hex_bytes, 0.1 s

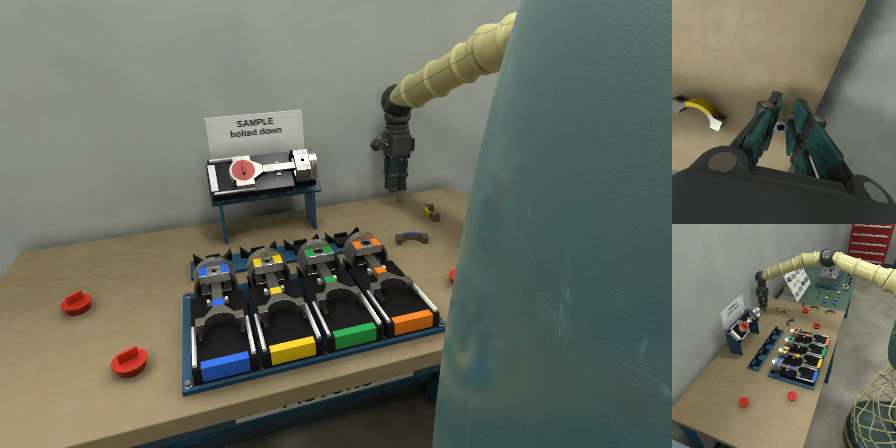R 155 412 1179, 0 100 1, -30 -1 95, 17. Base. Camera 473, -1 41 91, 100 4 0

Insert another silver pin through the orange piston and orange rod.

8147E17CB8018047E4E96800800800
